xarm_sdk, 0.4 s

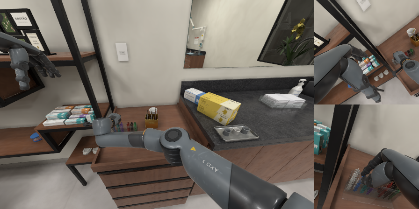R 692 216 882, 35 15 -92, 91 -28 30, 0, tips 17 36 124, 24 53 126, 6 44 74, -13 40 67. L 519 331 1251, 0 0 -100, -100 0 0, 96, tips 17 13 122, 29 -106 123, 6 -107 125, -18 -107 121. Camera 139 -10 1361, 85 -10 -53, -11 -99 0
right.set_servo_cartesian([692.3, 216.3, 882.5, 161.8, -13.5, 77.2])
right.set_gripper_position(0)
right.move_thumb(16.9, 36.4, 123.9)
right.move_index(24.0, 52.8, 125.6)
right.move_middle(5.6, 43.5, 74.3)
right.move_ring(-13.1, 40.0, 66.7)
left.set_servo_cartesian([518.7, 330.8, 1251.2, 180.0, 0.0, -90.0])
left.set_gripper_position(850)
left.move_thumb(16.9, 12.7, 121.9)
left.move_index(29.1, -106.0, 123.5)
left.move_middle(5.6, -106.9, 124.6)
left.move_ring(-18.0, -107.0, 121.0)

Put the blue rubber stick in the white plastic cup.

right.set_servo_cartesian([692.4, 216.4, 884.9, 161.8, -13.5, 77.2])
right.move_thumb(17.8, 45.7, 120.2)
right.move_index(22.9, 41.6, 120.5)
right.move_middle(5.6, 43.5, 71.9)
right.move_ring(-13.1, 40.0, 64.2)
left.set_servo_cartesian([518.8, 330.9, 1251.1, 180.0, 0.0, -90.0])
